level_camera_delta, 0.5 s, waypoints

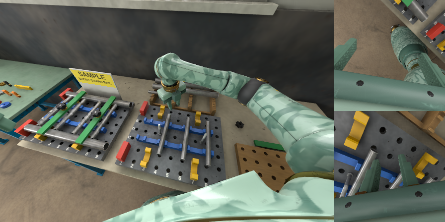R 35 400 365, 15 99 8, 84 -17 51, 32. L -393 198 109, 1 100 0, 97 -1 26, 110. Base. Head -15 51. Camera 524, 0 77 63, 100 0 0

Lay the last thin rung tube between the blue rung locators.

R453487614515426490500 L500500500500500500500 B500500500
